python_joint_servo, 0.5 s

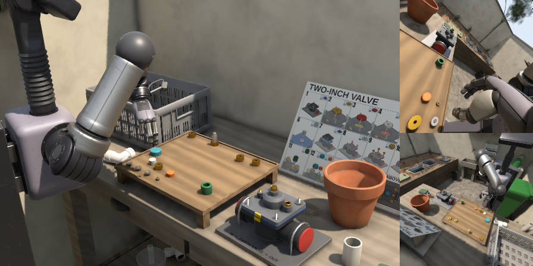R joints 144 2 57 107 142 99 -2, 330 -4 185, -1 -4 -100, -27 -96 4, 30, tips 13 18 105, 20 61 105, 5 60 106, -8 34 55. Torso joints 777. Base. Camera -179 -1133 768, 47 78 -42, 85 -53 -4
arm.servo_j([2.511, 0.038, 1.001, 1.862, 2.476, 1.720, -0.032])
arm.gripper.move(0.030)
arm.move_thumb(0.013, 0.018, 0.105)
arm.move_index(0.020, 0.061, 0.105)
arm.move_middle(0.005, 0.060, 0.106)
arm.move_ring(-0.008, 0.034, 0.055)
torso.move(0.777)
base.move(0.000, 0.000, 0.000)

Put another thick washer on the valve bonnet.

arm.servo_j([2.421, -0.086, 0.965, 1.859, 2.488, 1.578, 0.056])
arm.move_thumb(0.012, 0.018, 0.105)
arm.move_ring(-0.008, 0.034, 0.054)
base.move(0.000, 0.000, 0.001)
